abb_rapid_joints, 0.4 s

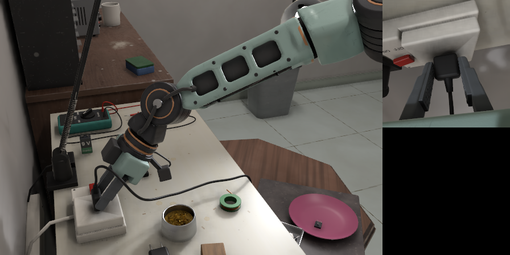R joints 34 87 56 63 139 -29 137, 807 0 51, 43 44 -79, -71 71 0, 33. Torso joints 187. Camera 394 435 533, 39 -78 -49, -89 -45 0
MoveAbsJ [33.8,87.3,55.7,62.9,138.8,-28.7,136.7], vmax, fine, tool0;
g_MoveTo 32.8;
Set_torso [186.6];

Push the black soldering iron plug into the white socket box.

MoveAbsJ [33.5,86.8,55.3,63.0,138.7,-29.4,137.2], vmax, fine, tool0;
g_MoveTo 0.0;
